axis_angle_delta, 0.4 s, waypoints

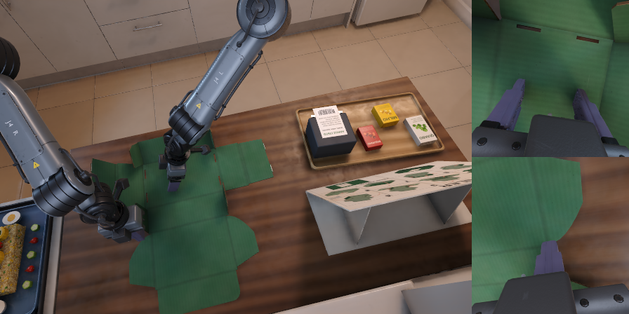R 574 -98 846, 10 7 -99, 6 -100 -7, 0. L 393 -16 799, 2 -38 -93, -100 -5 0, 69. Base. Camera 806 183 1594, -49 2 -87, 16 98 -7

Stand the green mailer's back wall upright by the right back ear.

right position: -1.1 -0.2 -1.2; rotation: 0.30 0.95 0.04 0.3; gripper: 0.0
left position: -0.2 0.0 -1.2; rotation: 0.37 -0.36 -0.86 0.3; gripper: 7.0
base: 0.0 0.0 0.0
